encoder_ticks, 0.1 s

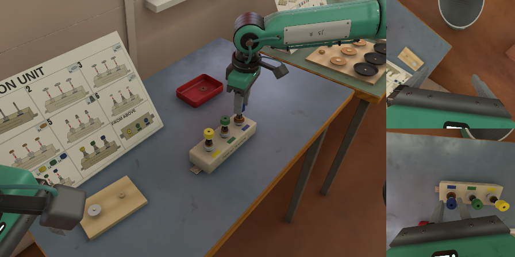R joints 44 109 -50 111 -79 80 -158, 371 -612 110, 1 0 -100, 26 97 0, 34. L joints 115 12 -88 85 -66 99 -104, 537 -40 306, 0 0 -100, 0 100 0, 110. Torso joints 572. Base. Camera 326 34 636, 20 -70 -69, -97 -24 -3
2546,3288,1481,3316,1150,2962,247,34,3362,2181,1045,3019,1302,3170,864,110,572,0,0,2048

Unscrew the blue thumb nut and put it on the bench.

2545,3288,1483,3319,1146,2962,242,39,3362,2182,1045,3019,1302,3170,864,110,572,0,0,2048
